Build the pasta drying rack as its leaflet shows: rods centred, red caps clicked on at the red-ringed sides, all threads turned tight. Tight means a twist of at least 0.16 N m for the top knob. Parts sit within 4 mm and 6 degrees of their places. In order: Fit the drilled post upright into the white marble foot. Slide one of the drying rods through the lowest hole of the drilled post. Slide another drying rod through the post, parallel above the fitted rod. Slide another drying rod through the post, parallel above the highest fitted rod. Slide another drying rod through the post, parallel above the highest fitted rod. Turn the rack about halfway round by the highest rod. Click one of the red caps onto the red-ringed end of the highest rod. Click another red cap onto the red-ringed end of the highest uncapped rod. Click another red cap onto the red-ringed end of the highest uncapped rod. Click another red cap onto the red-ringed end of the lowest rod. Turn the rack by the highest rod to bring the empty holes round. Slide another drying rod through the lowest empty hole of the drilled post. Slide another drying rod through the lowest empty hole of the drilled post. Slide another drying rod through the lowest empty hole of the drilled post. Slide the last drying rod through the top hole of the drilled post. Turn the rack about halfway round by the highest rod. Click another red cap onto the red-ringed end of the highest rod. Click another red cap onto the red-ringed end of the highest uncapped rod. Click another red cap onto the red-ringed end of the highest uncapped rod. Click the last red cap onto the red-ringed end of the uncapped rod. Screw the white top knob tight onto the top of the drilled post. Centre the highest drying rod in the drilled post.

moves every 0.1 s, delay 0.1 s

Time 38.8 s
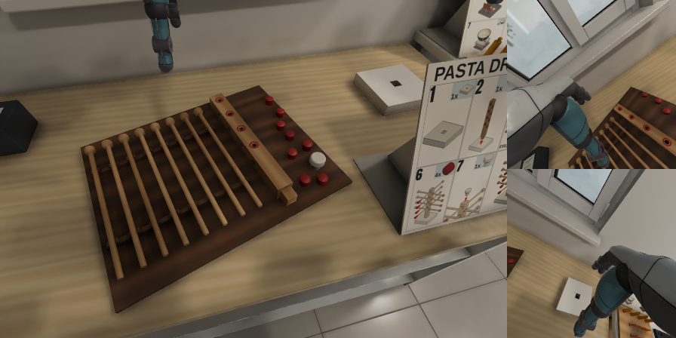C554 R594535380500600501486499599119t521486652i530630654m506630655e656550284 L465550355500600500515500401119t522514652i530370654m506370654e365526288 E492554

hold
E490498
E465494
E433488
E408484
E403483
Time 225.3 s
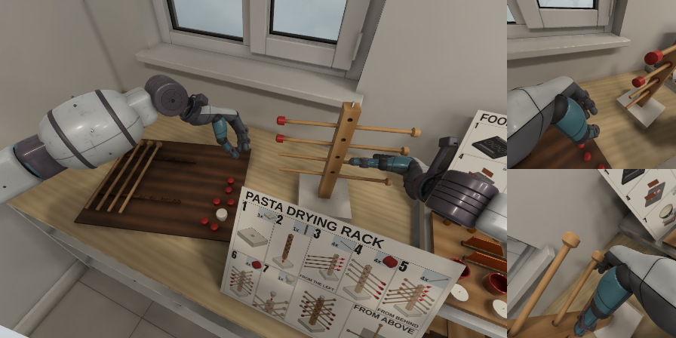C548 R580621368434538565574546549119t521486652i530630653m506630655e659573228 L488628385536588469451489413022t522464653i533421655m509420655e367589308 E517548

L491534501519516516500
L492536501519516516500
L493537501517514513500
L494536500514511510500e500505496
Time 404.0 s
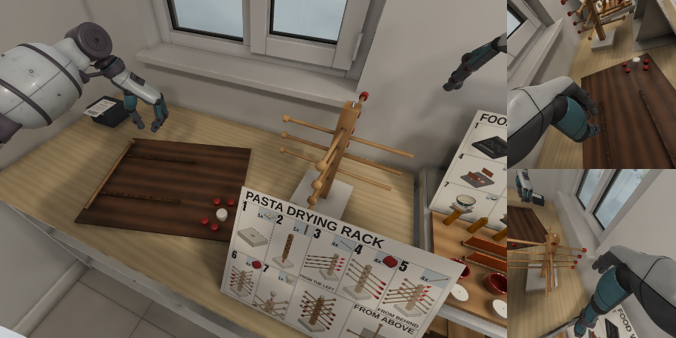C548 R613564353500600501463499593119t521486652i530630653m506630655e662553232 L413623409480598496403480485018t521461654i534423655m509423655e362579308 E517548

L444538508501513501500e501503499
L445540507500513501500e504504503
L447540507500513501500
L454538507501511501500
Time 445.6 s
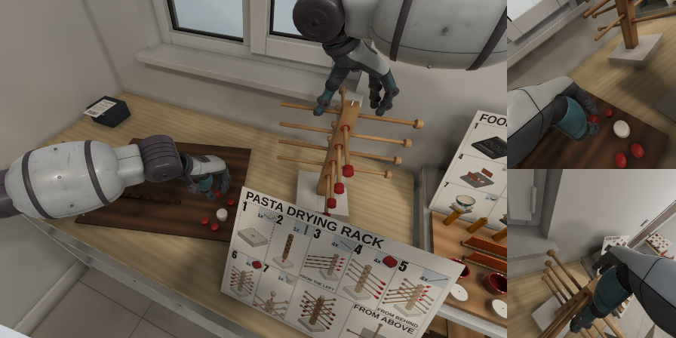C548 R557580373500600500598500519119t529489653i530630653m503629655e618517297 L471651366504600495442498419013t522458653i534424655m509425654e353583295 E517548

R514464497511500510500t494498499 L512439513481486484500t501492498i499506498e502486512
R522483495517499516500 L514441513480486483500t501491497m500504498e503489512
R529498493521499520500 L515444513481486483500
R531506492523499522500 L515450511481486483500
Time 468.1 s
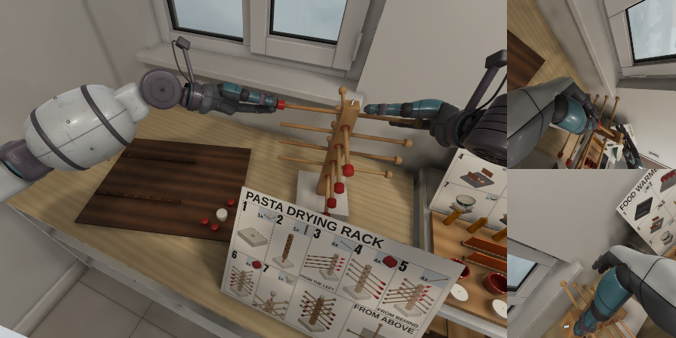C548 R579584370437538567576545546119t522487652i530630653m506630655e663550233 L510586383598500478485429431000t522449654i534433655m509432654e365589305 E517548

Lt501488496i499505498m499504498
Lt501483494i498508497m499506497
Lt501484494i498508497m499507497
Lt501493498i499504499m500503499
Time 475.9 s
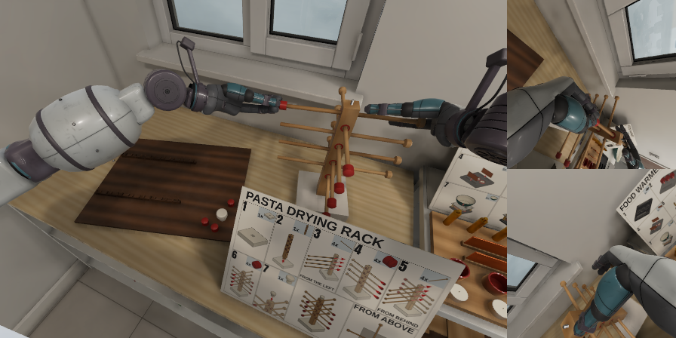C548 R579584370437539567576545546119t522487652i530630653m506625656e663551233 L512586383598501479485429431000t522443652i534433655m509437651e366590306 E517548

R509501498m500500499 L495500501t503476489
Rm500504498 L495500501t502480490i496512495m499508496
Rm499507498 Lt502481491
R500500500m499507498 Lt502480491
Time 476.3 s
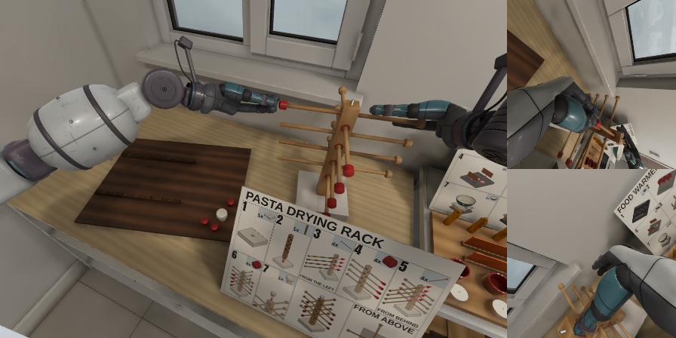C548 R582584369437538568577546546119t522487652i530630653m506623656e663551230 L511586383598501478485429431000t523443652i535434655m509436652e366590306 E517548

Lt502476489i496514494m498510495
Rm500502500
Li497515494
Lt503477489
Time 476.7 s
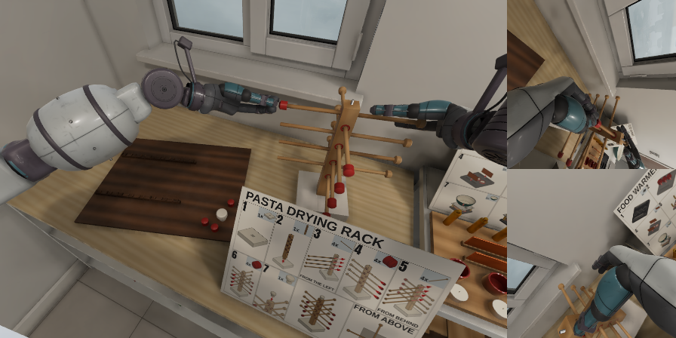C548 R582584369437538568576546545119t522487652i530630653m506630654e663551230 L511586383598501478485429431000t522443652i533434655m508437652e366590306 E517548

Lt502484493i499510496m500505498
Lt500492496i499506498m500502500
Lt499499498i500502499m500498501
Lt499503500i500499500m500496502
Lt499502500
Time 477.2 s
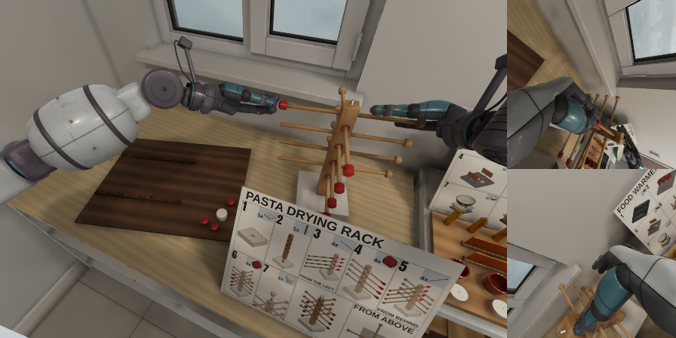C548 R582584369437538568576546545119t522487652i530630653m506630655e663551230 L511586383598501478485429431000t522445652i535435655m508437653e366590306 E517548

hold
hold
Li500501500
hold
hold
Lt500499500i499501500m500501500
hold
hold
Lt501499500
Li500501499
hold
Li499502499m501501499
Lt501498500
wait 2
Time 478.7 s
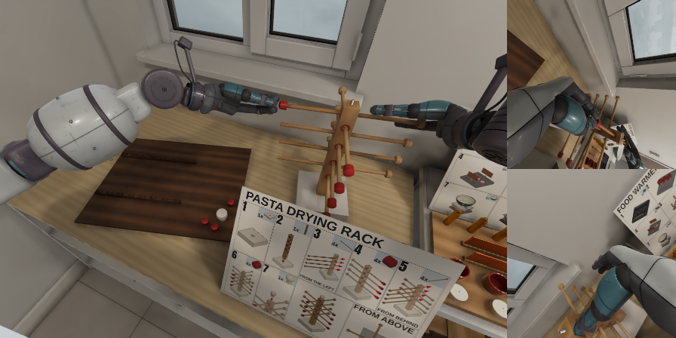C548 R582584369437538568576546545119t522487652i530630653m506630655e663551230 L511586383598501478485429431000t521446652i534434655m509433654e366590306 E517548

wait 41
R504504500500499500500e501497496 L487500502501501501500t501501500i500501500m500500499e492492496
R508510499e502498493 L476500504504503502500t500508500i500495500m500495500e486488493
R508517499500499500500 L474501502510508506500t500515500i500489500m500490500e489489495
R503522499 L483503497516514510500t500516501i500487501m500488501e497493501
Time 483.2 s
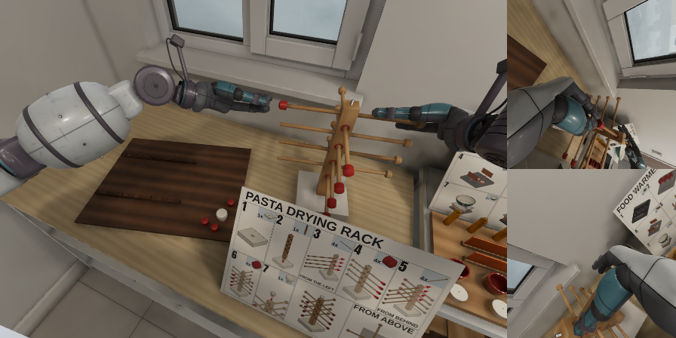C548 R584586369436538567576546546119t522487652i530630653m506630655e663550229 L505586384597503475484431429000t521450652i534432655m509431654e363587304 E517548

R501524500 L489503495520517513500t500511501i500491500
R500524501 L491506495521518514500i500496500
R498522500 L491510493521518514500
R496515501 L491512492522518513500
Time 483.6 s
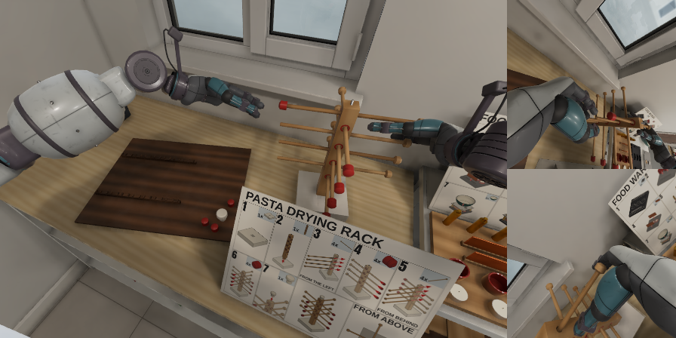C548 R584596369436538567576546547119t522487652i530630653m506630655e663554229 L499589381586529458477449417021t521463653i534421655m509421655e362585305 E517548

R493509501 L491516492522517513500
R491503502 L491519491521517514500
R490500502 L492523491521518514500
R491500502 L492525490521518514500
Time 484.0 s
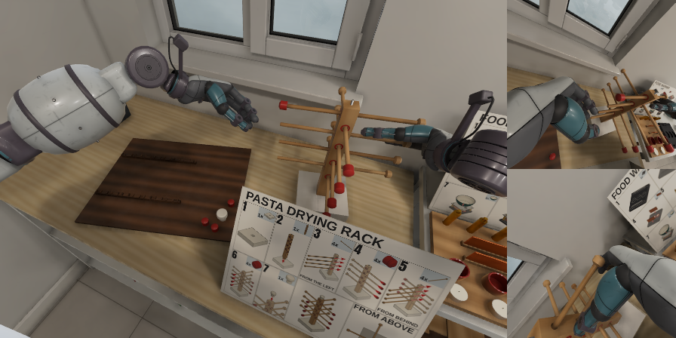C548 R581599370436538567576546547119t522487652i530630653m506630655e663557231 L495597377567557452463469412022t521463653i534421655m509420655e363583307 E517548

L493530489521518513500
R498500500 L493533489522518513500
L493538488521518513500
L492541488521517514500
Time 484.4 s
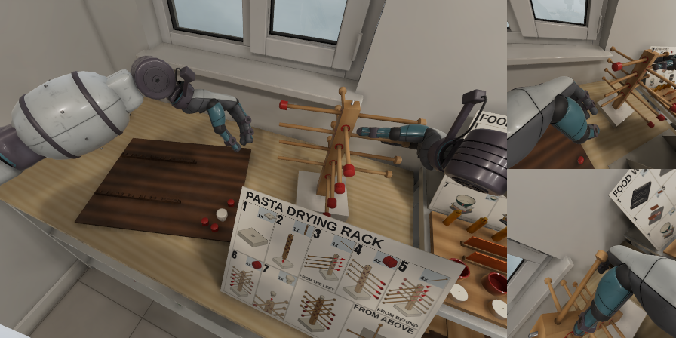C548 R579599370436538567576546546119t522487652i530630653m506630655e662557232 L491611373543581459445487417022t521463653i534421655m509420655e363583307 E517548

L492544488521517514500
L493548487522518514500e494502493
L493552486521518513500
L493554487521517513500
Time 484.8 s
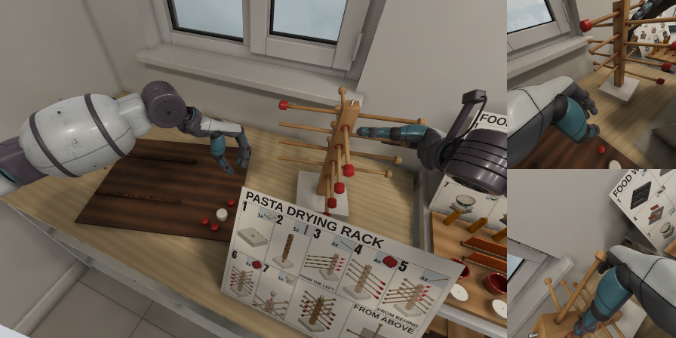C548 R579599370436538567576546546119t522487652i530630653m506630655e662557232 L487630369518596478428498431022t521463653i534421655m509420655e361584304 E517548

L493554488518515511500
L495549490514512509500
L497537494508507505500
L499525498
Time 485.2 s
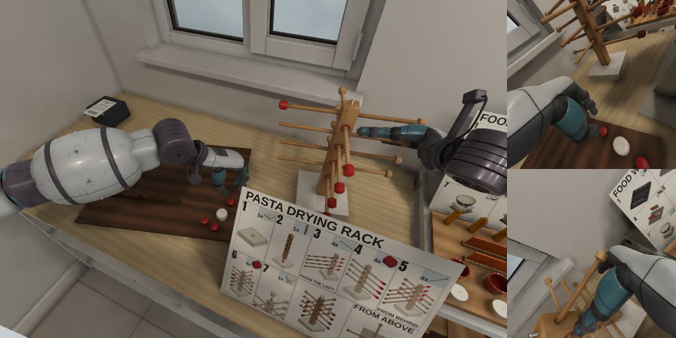C548 R579599370436538567576546546119t522487652i530630653m506630655e662557232 L483650366501600499416500446022t521463653i534421655m509420655e360588300 E517548

L500513500
L500505500
hold
hold
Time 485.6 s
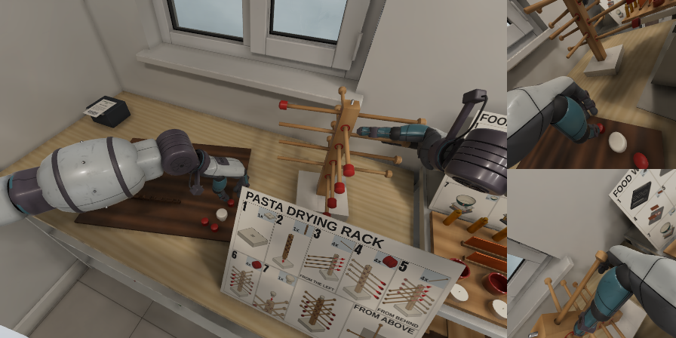C548 R579599370436538567576546546119t522487652i530630653m506630655e662557232 L483655365501600500415501447022t521463653i534421655m509420655e361591299 E517548

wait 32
L497511499500500501500
L495521498
L496524498
L498518499
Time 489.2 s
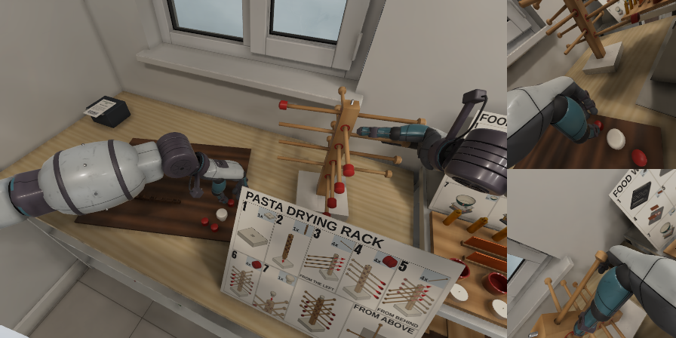C548 R579599370436538567576546546119t522487652i530630653m506630655e662557232 L482659365500600500415500447022t521463653i534421655m509420655e361592298 E517548

L500510500
L500505500500500501500
hold
Lt500497500i500502500m500502500
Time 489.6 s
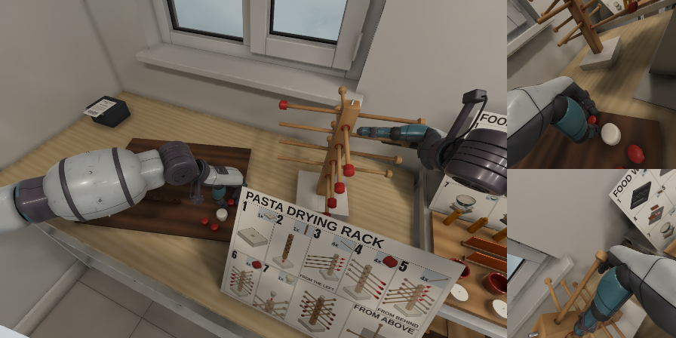C548 R579599370436538567576546546119t522487652i530630653m506630655e662557232 L482664365499600500415500447022t521463653i534421655m509420655e361593298 E517548

Lt500494500i500506500m500506500
hold
Lt500495500i500506500m500506500
Lt500500499i500500499m500506499
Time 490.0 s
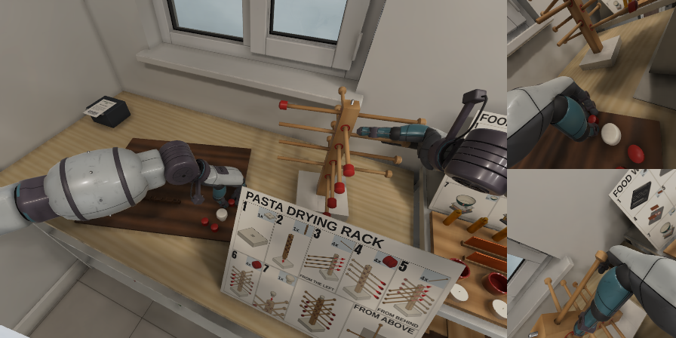C548 R579599370436538567576546546119t522487652i530630653m506630655e662557232 L482664365499600500415499447015t521460654i534424655m509425655e361593298 E517548

Lt500498499i499503499m500501499
Lt501493498i499504499m500502499
Lt501488498i499506499m500502499
Lm500503499
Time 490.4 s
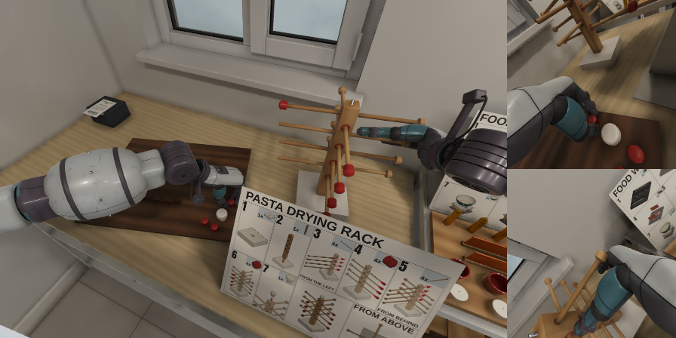C548 R579599370436538567576546546119t522487652i530630653m506630655e662557232 L482664365499600500415499447014t521461653i534425655m509427655e361593298 E517548

hold
Lt501491497i499506498m500504498
hold
hold
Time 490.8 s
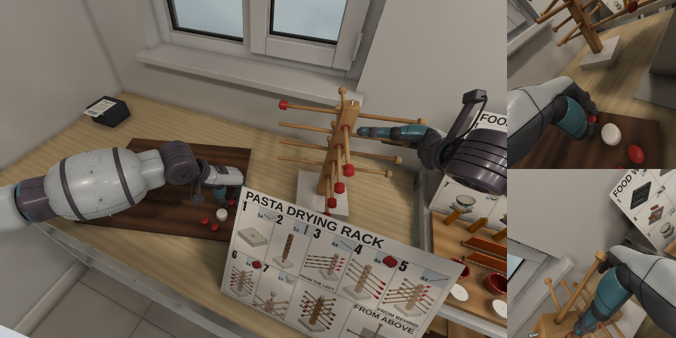C548 R579599370436538567576546546119t522487652i530630653m506630655e662557232 L482664365499600500415499447012t521459654i534425655m509427655e361593298 E517548

hold
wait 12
Lt502491498
hold
hold
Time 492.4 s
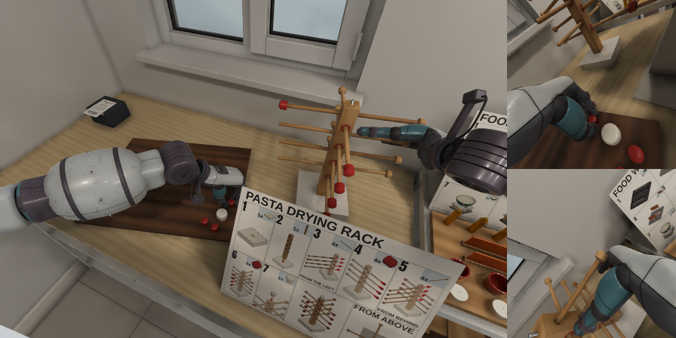C548 R579599370436538567576546546119t522487652i530630653m506630655e662557232 L482664365499600500415499447012t521459653i534426655m509427654e361593298 E517548

hold
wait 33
Lt503490498m499503499
hold
hold
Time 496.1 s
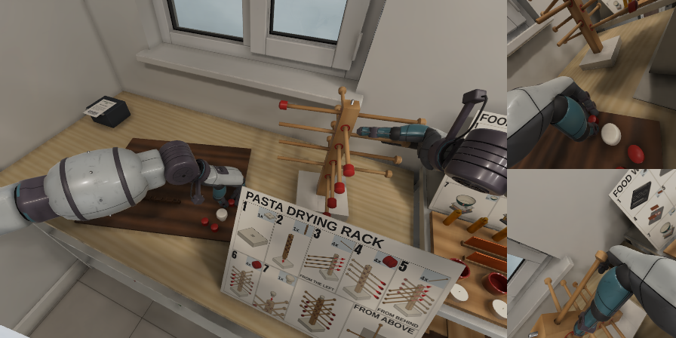C548 R579599370436538567576546546119t522487652i530630653m506630655e662557232 L482664365499600500415499447012t521460653i534426655m509427654e361593298 E517548

hold
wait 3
Lt501490497i498507498
hold
hold
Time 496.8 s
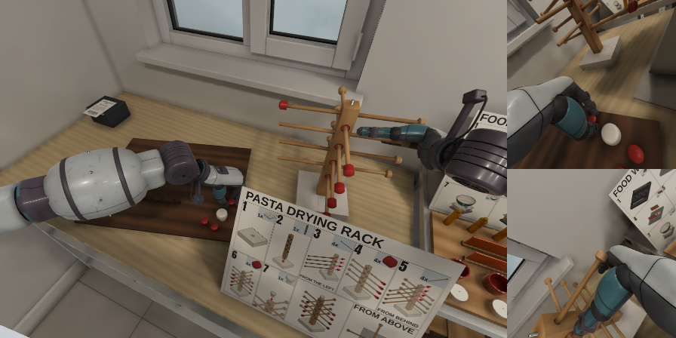C548 R579599370436538567576546546119t522487652i530630653m506630655e662557232 L482664365499600500415499447012t522459654i534425655m508428654e361593298 E517548

Lt502490497i499508497
hold
hold
Lt502489497
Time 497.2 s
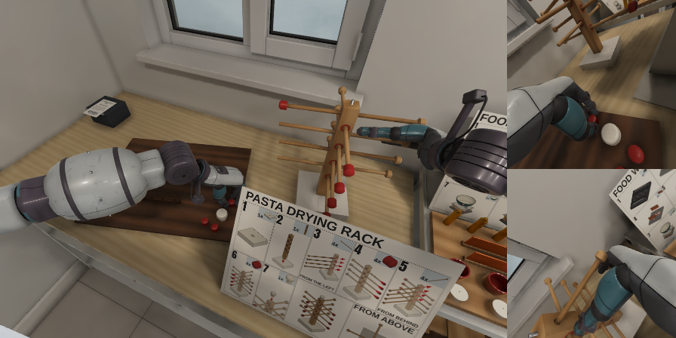C548 R579599370436538567576546546119t522487652i530630653m506630655e662557232 L482664365499600500415499447011t521459653i535426655m508428654e361593298 E517548

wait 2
Li498508498
L500498500t502488497
L500486500m500503499
L500470501498498499500e495486505
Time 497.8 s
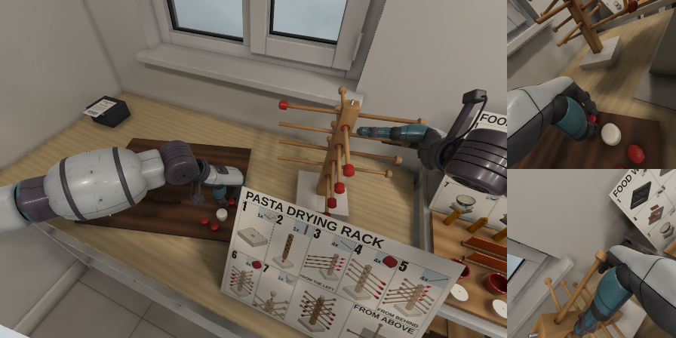C548 R579599370436538567576546546119t522487652i530630653m506630655e662557232 L482664365499600500415499447011t521459653i534425655m508428654e361593298 E517548

L502455505492493495500e495482508
L505448509486488491500
L507447512481485488500
L507450513479483487500
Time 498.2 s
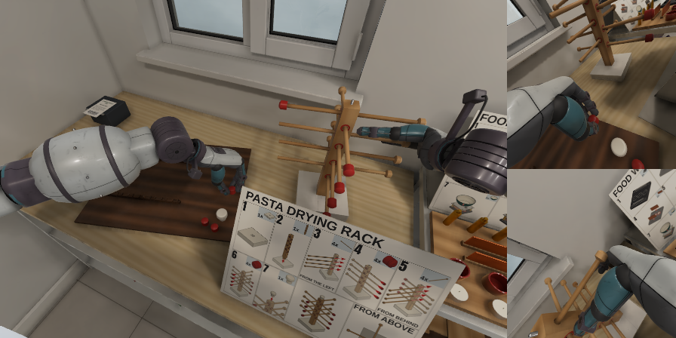C548 R579599370436538567576546547119t522487652i530630653m506630655e662557232 L483646367508599488422499438011t521458653i534425655m508428655e360588300 E517548

L507455513478482486500
L508459512478482486500
L507462512478482486500
L507464512478482486500
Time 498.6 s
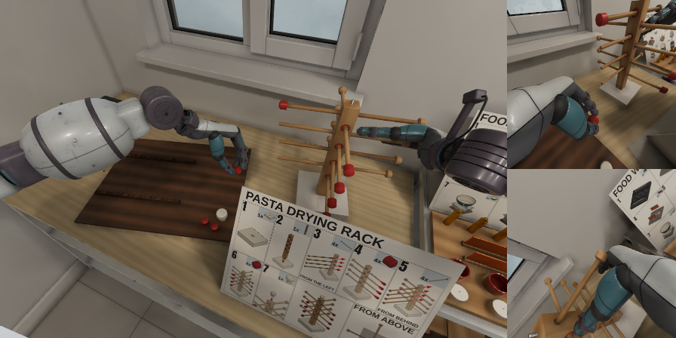C548 R579599370436538567576546546119t522487652i530630653m506630655e662557232 L488627370532588464439490422011t521458653i534425655m508428655e361585303 E517548

L507468511478482486500e501498502
L508471511479482486500e500499501
L508475510479482486500e500500499
L508478510478482486500
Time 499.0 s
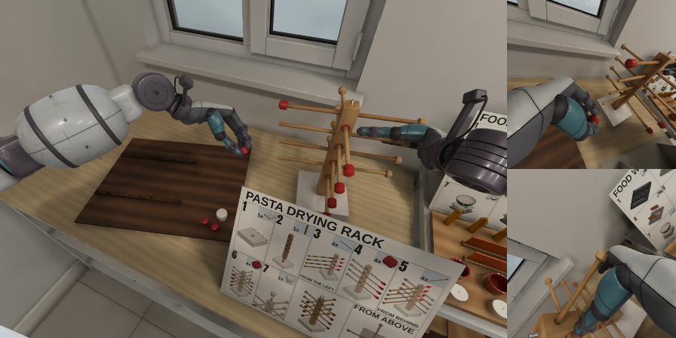C548 R579599370436538567576546546119t522487652i530630653m506630655e662557232 L492613374558566452457475413011t521458653i534425655m508428655e361585304 E517548

L507480510478482486500
L508484509479482486500
L508486509479482487500
L509489508479482487500
